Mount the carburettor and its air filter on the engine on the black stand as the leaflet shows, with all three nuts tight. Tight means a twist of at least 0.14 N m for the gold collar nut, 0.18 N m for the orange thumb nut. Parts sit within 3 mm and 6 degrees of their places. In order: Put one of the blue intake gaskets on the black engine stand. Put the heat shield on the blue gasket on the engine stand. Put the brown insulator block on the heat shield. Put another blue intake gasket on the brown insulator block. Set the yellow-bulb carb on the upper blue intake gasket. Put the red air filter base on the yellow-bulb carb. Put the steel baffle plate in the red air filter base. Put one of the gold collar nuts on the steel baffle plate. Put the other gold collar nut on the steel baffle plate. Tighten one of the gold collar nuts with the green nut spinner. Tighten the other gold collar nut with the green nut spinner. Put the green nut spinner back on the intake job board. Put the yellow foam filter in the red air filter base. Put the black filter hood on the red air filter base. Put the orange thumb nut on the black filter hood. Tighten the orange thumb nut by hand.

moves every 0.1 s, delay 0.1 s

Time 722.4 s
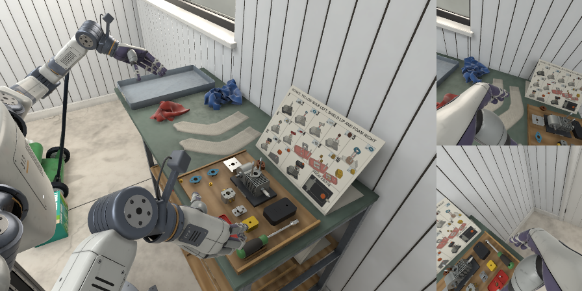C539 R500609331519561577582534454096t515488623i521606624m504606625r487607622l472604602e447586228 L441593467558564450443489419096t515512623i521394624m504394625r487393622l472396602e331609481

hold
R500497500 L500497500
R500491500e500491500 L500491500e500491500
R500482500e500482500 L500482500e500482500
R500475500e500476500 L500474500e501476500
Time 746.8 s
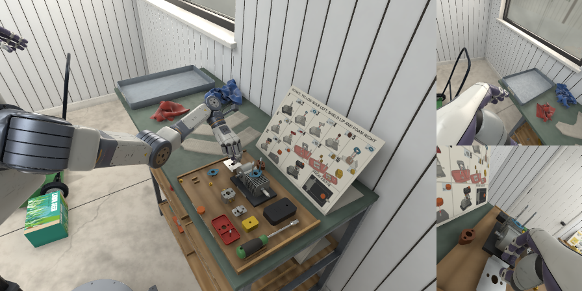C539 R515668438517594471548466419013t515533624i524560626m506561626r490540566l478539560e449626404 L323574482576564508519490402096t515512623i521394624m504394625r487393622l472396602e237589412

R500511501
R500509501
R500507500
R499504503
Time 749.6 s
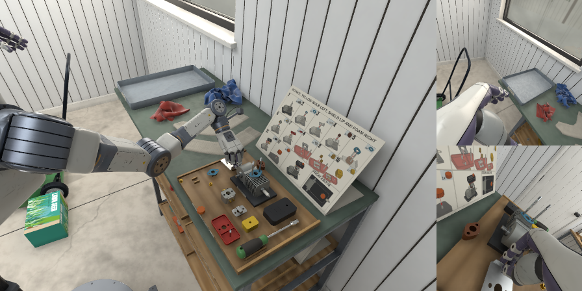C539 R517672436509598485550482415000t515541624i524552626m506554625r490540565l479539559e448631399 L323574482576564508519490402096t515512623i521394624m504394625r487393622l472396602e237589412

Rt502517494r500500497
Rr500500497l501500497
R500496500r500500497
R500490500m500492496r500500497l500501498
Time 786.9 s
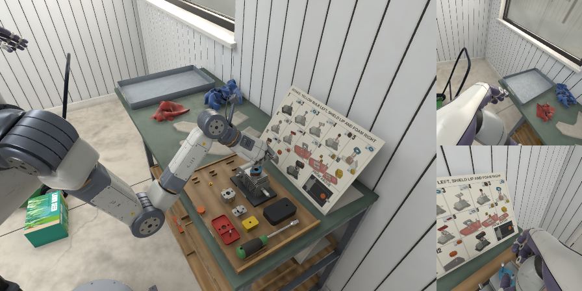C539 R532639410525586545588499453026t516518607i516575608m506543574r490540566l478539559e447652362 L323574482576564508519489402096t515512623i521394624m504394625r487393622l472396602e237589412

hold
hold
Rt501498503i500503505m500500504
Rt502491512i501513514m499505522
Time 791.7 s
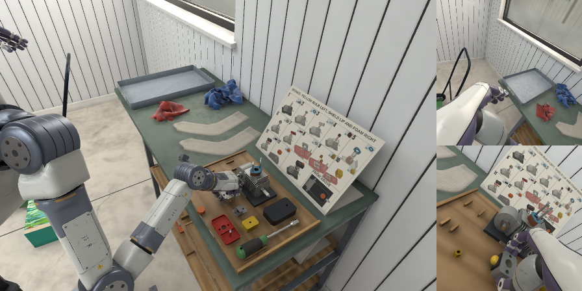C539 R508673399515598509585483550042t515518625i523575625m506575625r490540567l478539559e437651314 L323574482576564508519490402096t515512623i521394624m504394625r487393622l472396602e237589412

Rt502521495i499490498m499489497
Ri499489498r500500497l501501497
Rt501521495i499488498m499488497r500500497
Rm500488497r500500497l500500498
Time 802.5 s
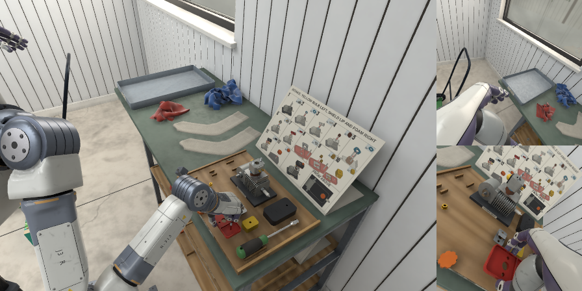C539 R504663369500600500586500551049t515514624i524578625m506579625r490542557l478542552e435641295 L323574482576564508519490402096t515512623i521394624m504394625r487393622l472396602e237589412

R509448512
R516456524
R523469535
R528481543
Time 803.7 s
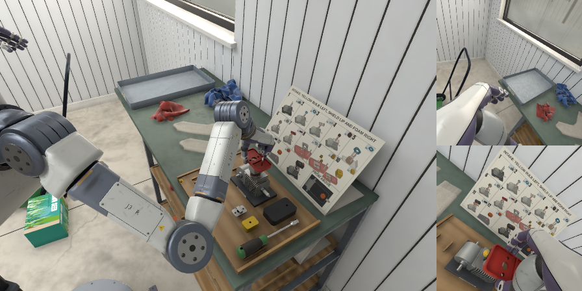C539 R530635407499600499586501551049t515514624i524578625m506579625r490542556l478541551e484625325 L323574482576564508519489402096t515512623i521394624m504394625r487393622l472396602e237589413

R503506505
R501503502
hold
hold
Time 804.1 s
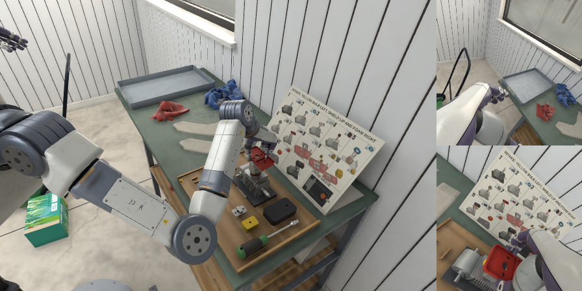C539 R532637410499600499586501551049t515514624i524578625m506579625r490542556l478541551e485625328 L323574482576564508519490402096t515512623i521394624m504394625r487393622l472396602e237589413

hold
hold
R500501500499501499500
R501503501498502499500
R501504501498503499500
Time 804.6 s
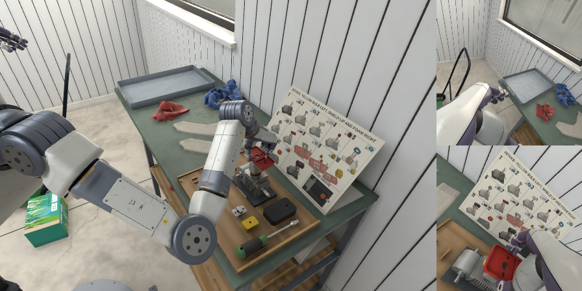C539 R532638410500600499586501551049t515514624i524578625m506579625r490542556l478541551e485625328 L323574482576564508519490402096t515512623i521394624m504394625r487393622l472396602e237589413

R501504501498503499500
R500504501
R500504500
R500504500
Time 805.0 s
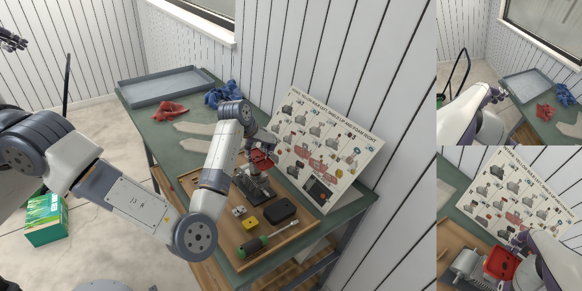C539 R532639411501600497588501548049t515514624i524578625m506579625r490542556l478541551e485624329 L323574482576564508519489402096t515512623i521394624m504394625r487393622l472396602e237589413

R500504500
hold
hold
hold
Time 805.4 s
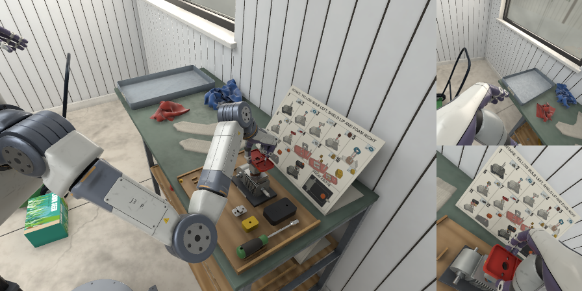C539 R532641411501600497588501548049t515514624i524578625m506579625r490542556l478541551e484625328 L323574482576564508519490402096t515512623i521394624m504394625r487393622l472396602e237589413

R500505500
R500509500
R500509500
hold
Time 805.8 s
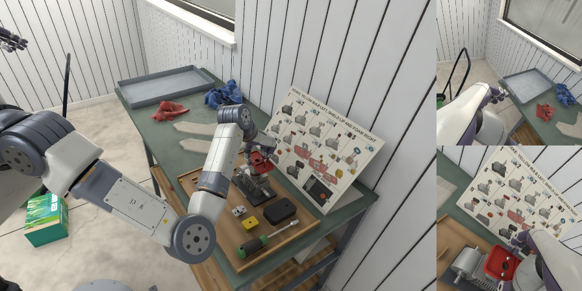C539 R532643411501600497588501548049t515514624i524578625m506579625r490542556l478541551e484626328 L323574482576564508519490402096t515512623i521394624m504394625r487393622l472396602e237589413

Rt502515498i498492499m500492498r500501500
hold
hold
Rt500508500i500496500m500496500
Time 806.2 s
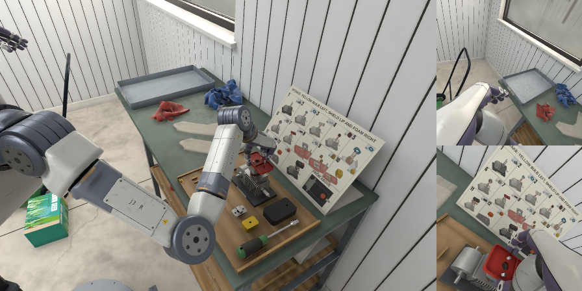C539 R532643411501600497588501548049t515514624i523578625m506578625r490543556l478541551e484626328 L323574482576564508519490402096t515512623i521394624m504394625r487393622l472396602e237589413

Rt499500500i501500500m500500501r500499500
Rt500498500i501502500m500502500
Rt500496500i500504500m500504500
Rt500495500i500506500m500506500r500499502l500499501
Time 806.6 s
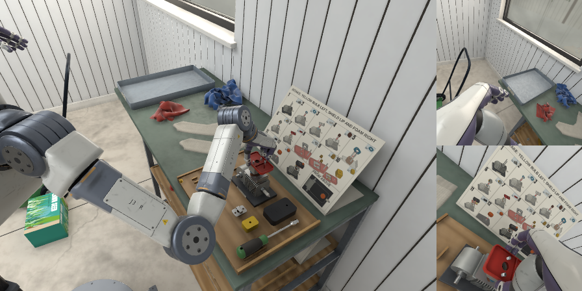C539 R532643411501600497588501548053t515512624i524580625m506580625r490542556l478541551e484626328 L323574482576564508519490402096t515512623i521394624m504394625r487393622l472396602e237589413

Rm500505500l501498505
Rt500499500r500499506l501498505
Rr500499504l501498504
R500496500l500500504
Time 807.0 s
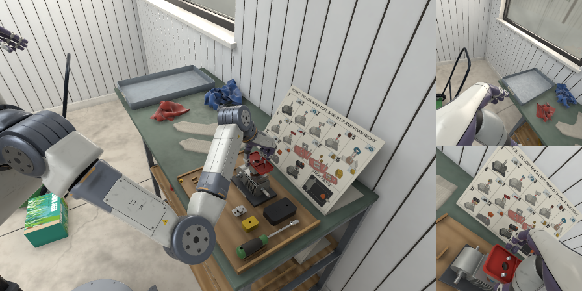C539 R532643411501600497588501548062t515508624i524585625m506585625r490541561l478539555e484626328 L323574482576564508519490402096t515512623i521394624m504394625r487393622l472396602e237589413

R500488500r500500502
R500479500r500500502l500500503
R500472500r500500502
R499472500r500500502l501500501
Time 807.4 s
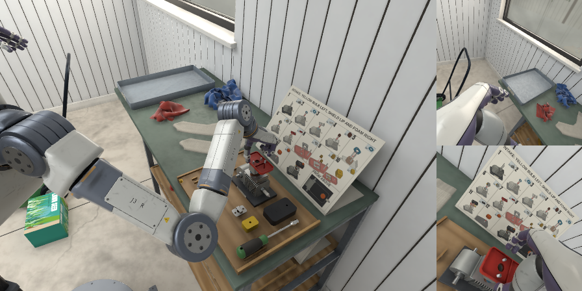C539 R532638411501600497588501548062t515508625i524585625m506586625r490540563l478539559e485624329 L323574482576564508519490402096t515512623i521394624m504394625r487393622l472396602e237589413

R500475500r500500502
R500484500r500500502
hold
hold
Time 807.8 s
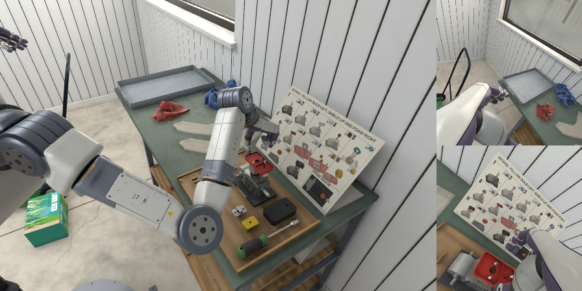C539 R532629411501600497588500548062t515508625i524585625m506586625r490540566l479539560e488621331 L323574482576564508519490402096t515512623i521394624m504394625r487393622l472396602e237589413

R500500499
hold
hold
Rt500498500i499503501m500495498
Rt500492501i496510501m499478490
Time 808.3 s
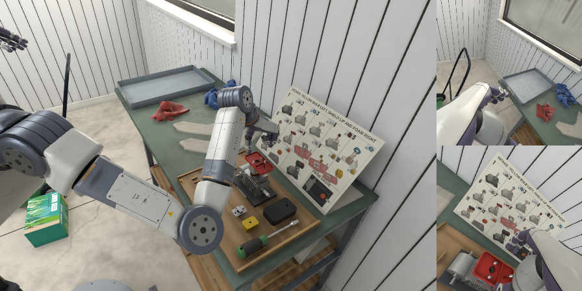C539 R532629410501600497588501548062t515508625i524585625m506586625r490540566l479539560e488620331 L323574482576564508519490402096t515512623i521394624m504394625r487393622l472396602e237589413

Rt500485500i494515500m499465472
Rt500483498i493515497m500467458
Rt500488498m502482466
hold
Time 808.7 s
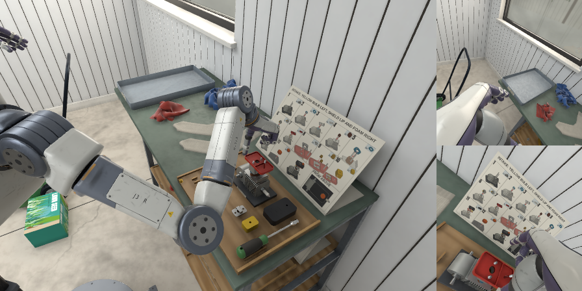C539 R532629410501600497588501548067t515492624i517602625m506546588r490540566l479539560e488621331 L323574482576564508519490402096t515512623i521394624m504394625r487393622l472396602e237589413

Ri499504499m500498493
Rm500500495
hold
hold
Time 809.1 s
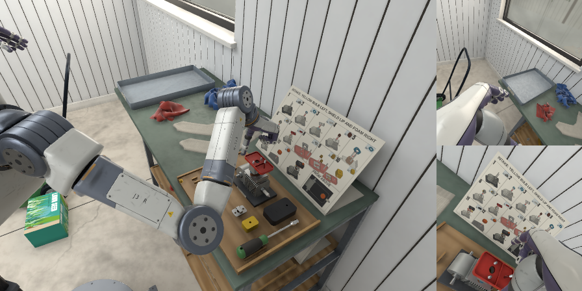C539 R532629410501600497588501548071t515488623i515604624m506543576r490540566l479539560e488621331 L323574482576564508519490402096t515512623i521394624m504394625r487393622l472396602e237589413

hold
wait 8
R496503494499493499500t500508502i500492502
R491506487499486497500t500517502i500483502
R485509477498478494500t500515501
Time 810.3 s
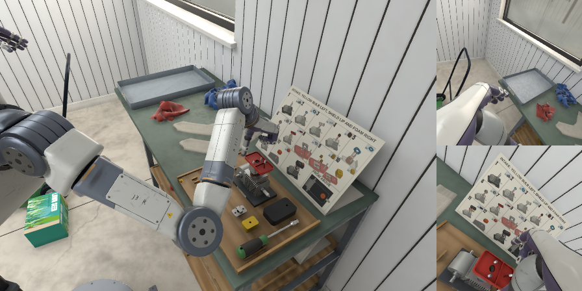C539 R532630410502600496586500550069t515490623i515603624m506544575r490540566l479539560e488621330 L323574482576564508519489402096t515512623i521394624m504394625r487393622l472396602e237589412

R482510471498473493500t500510500i500490500
R480512468498470492500t500508499i500491499
R480513468498469492500t500511500i500490500
R480515469498468492500t500511500i500489500
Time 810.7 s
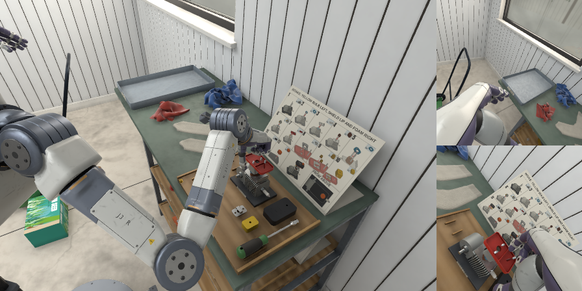C539 R525634398514599497560495580040t515508624i515583625m506544575r490540566l479539560e479627316 L323574482576564508519490402096t515512623i521394624m504394625r487393622l472396602e237589412

R483516471498469492500t500511500i500489500
R485520475498469492500t500509500i500495500
R488523480498470492500t500501499i500496499
R490528485498471493500t501513497i502483496m500500498r500500498l500500498
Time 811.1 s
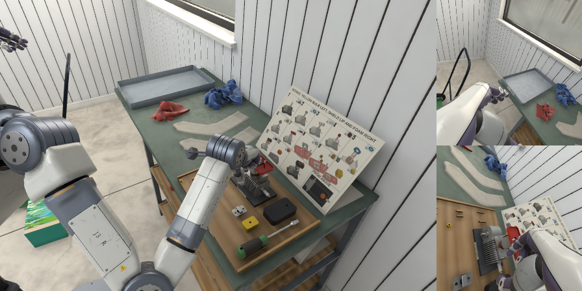C539 R519639389524597501527492596023t515520625i515573626m506544574r490540566l479539560e466630302 L323574482576564508519489402096t515512623i521394624m504394625r487393622l472396602e237589412

R493531489498472493500t500504499i500495499m500500499r500500499l500500499
R496533492498473493500t501515497i501487497m500500498r500500498l500500498
R498534495498473493500t500495501i499508502m500500501r500500501l500500501
R499534497499475494500i499508502
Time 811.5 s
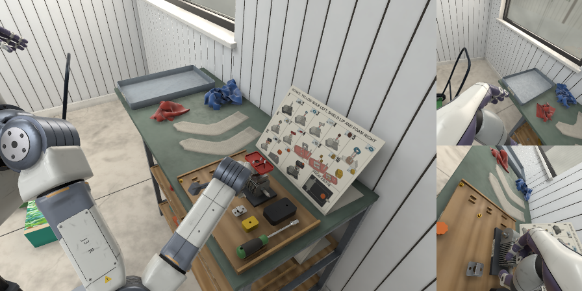C539 R516652384532594510484495598006t516531622i516560623m506544573r490540564l479539558e460629295 L323574482576564508519489402096t515512623i521394624m504394625r487393622l472396602e237589412

R499531499499478494500
R500525499499483495500
R500519500499487496500t500499501
R500513500499491498500
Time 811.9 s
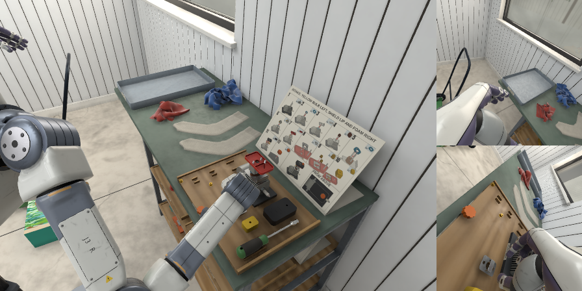C539 R516664383535592518457498590019t515523624i515570625m506544574r490540566l478539560e460629294 L323574482576564508519489402096t515512623i521394624m504394625r487393622l472396602e237589412

R500510500499493498500
R500505499500496499500
hold
hold
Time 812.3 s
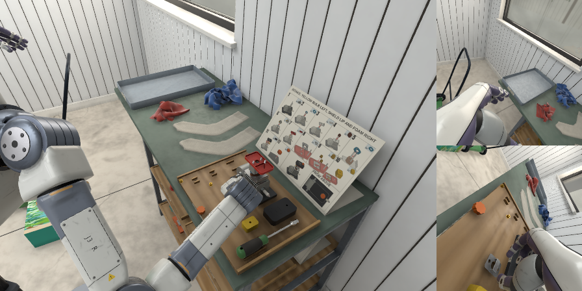C539 R516667384536591521450500586019t515523625i515570625m506544574r490540566l478539560e460629295 L323574482576564508519490402096t515512623i521394624m504394625r487393622l472396602e237589413

hold
R500508500499501500500
R501515499
R501518499
R501514500
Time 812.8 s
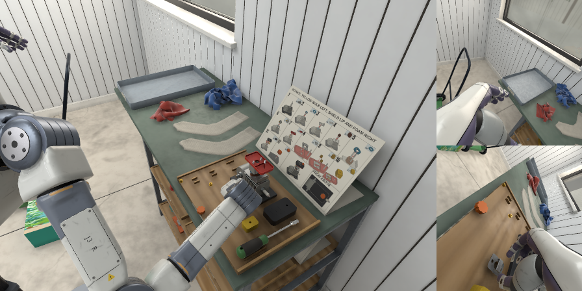C539 R516670383535591520450500587019t515523625i515570625m506544574r490540566l478539560e460629295 L323574482576564508519490402096t515512623i521394624m504394625r487393622l472396602e237589413

R500508500
hold
R500500500
Rt500506500i500495500
hold
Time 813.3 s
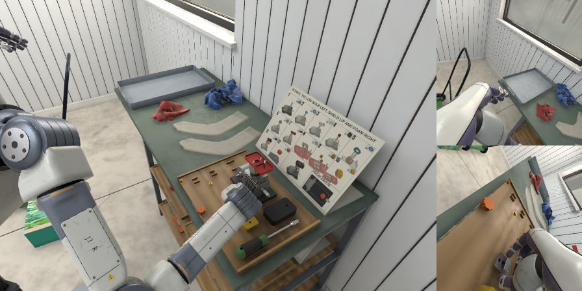C539 R517674383536591520450500587019t515523625i515570625m506544574r490540566l478539560e459630295 L323574482576564508519490402096t515512623i521394624m504394625r487393622l472396602e237589413

Rt500506500i500495500
Rt500505500i500495500
Rt500505500i500495500
Rt500503499i500496499
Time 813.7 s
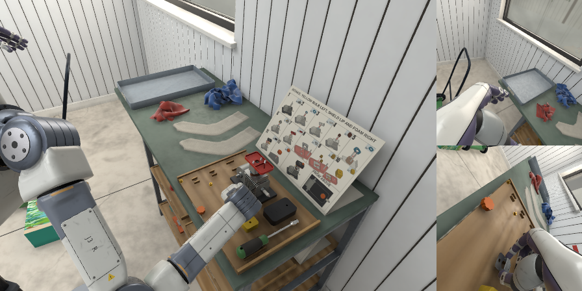C539 R517674383536591520450500587011t515529625i515565626m506544574r490540566l478539560e459630295 L323574482576564508519490402096t515512623i521394624m504394625r487393622l472396602e237589413

Rt500507497i501492497m500500498r500500498l501500498
Rt500509497i501491497m500500497r500500497
Rt500511497m500500497r500500497l501500497
Rt501510498m500500497r500500497
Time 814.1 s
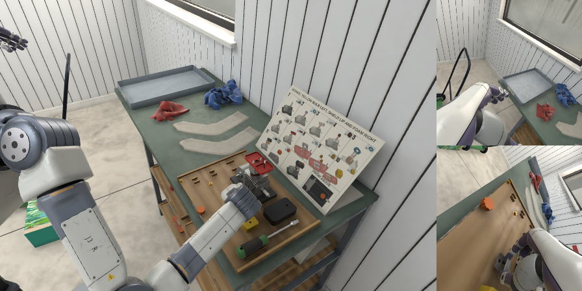C539 R517674383536591520450500587010t515529624i515564625m506544572r490540564l479539558e459630295 L323574482576564508519489402096t515512623i521394624m504394625r487393622l472396602e237589413

Rm500500497r500500497l501500497
Ri501491498m500500497r500500497
hold
R500499500m500500497r500501497l500500498
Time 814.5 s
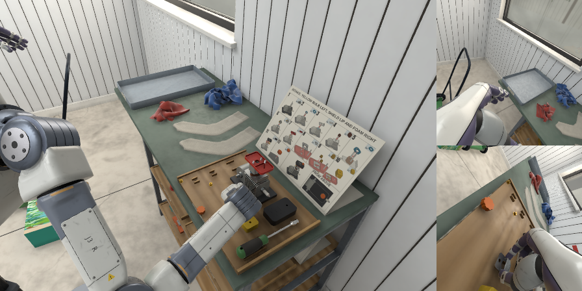C539 R517674383536591520450500587009t515530624i515564625m506544568r490540560l480539555e459630295 L323574482576564508519490402096t515512623i521394624m504394625r487393622l472396602e237589413

R500493500
R500484500m500500497l500501498
R500471500
R500459500m500501497r499501499l500501499
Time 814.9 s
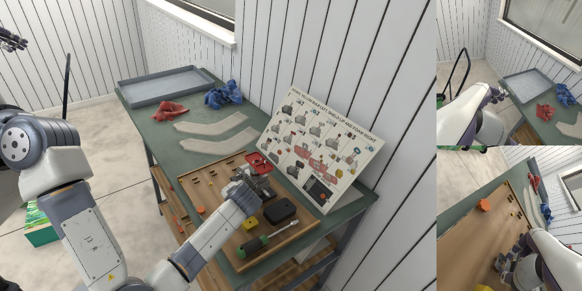C539 R516670383536591520450500587009t515530624i515564626m506544565r490541558l479540552e460630295 L323574482576564508519490402096t515512623i521394624m504394625r487393622l472396602e237589413

R501450502
R503447506500500501500
R508449515r500501499l500501499
R514454524
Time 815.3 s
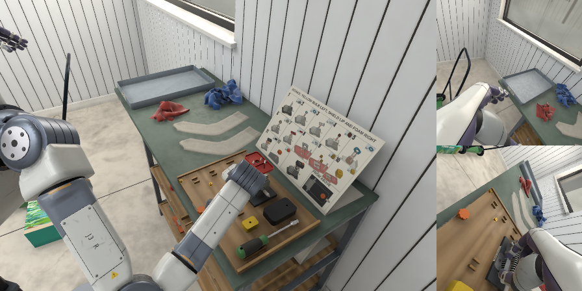C539 R517650385535591520450500587010t515530624i515564626m506545563r490541557l479541552e465624294 L323574482576564508519490402096t515512623i521394624m504394625r487393622l472396602e237589413

R519460533
R521465538
R522467540500499500500e540470530
R522471540e536467529
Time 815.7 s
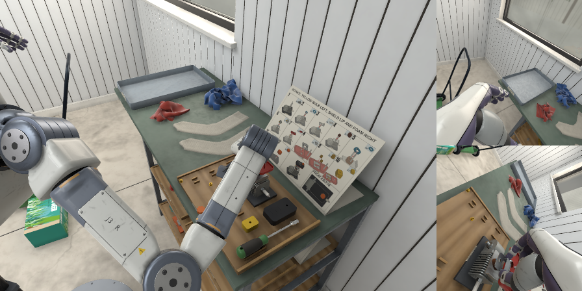C539 R524635398535592520450500587010t515530624i515564626m506545563r490542556l478541551e479617303 L323574482576564508519490402096t515512623i521394624m504394625r487393622l472396602e237589413

R519491533
R514512524
R507524513
R502522505
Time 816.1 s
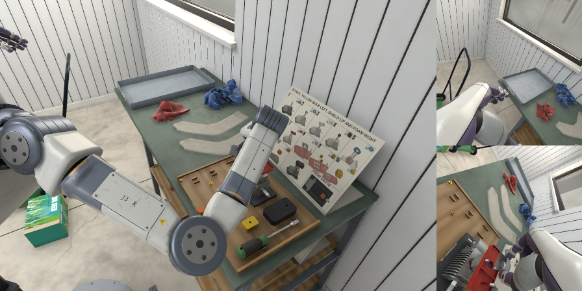C539 R531633410534592520450500586010t515530624i515564626m506545563r490542556l478541551e490607312 L323574482576564508519489402096t515512623i521394624m504394625r487393622l472396602e237589412

R500515500
R500508499
R500503500
hold
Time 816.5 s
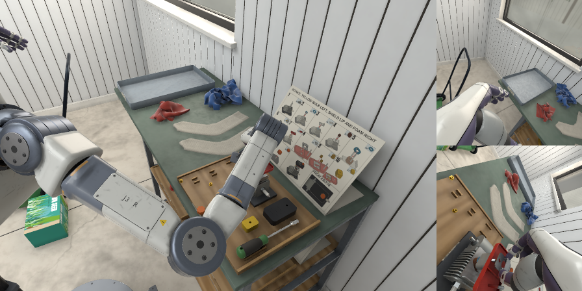C539 R532638410535592520450500586010t515530624i515564626m506545563r490542556l478541551e489608313 L323574482576564508519490402096t515512623i521394624m504394625r487393622l472396602e237589412

hold
hold
R499502498500499499500
R498504497501499498500
R499505497
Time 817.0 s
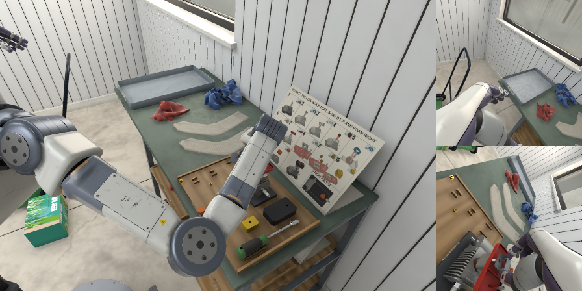C539 R531639410535591520449500586010t515530624i515564626m506545563r490542556l478541551e489609313 L323574482576564508519490402096t515512623i521394624m504394625r487393622l472396602e237589412

R500505499
R500504500
R500504500
R500504500
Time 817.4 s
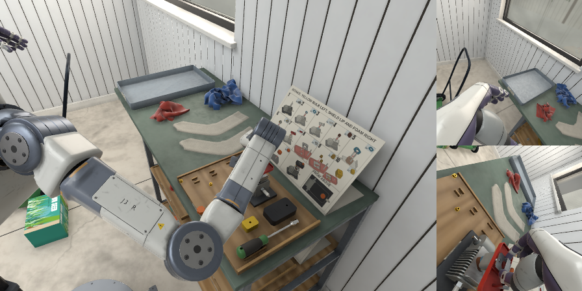C539 R531640409536591522449500586010t515530624i515564626m506545563r490542556l478541551e488610312 L323574482576564508519490402096t515512623i521394624m504394625r487393622l472396602e237589412

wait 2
R500502500
R501501499
R501501500
R501501501
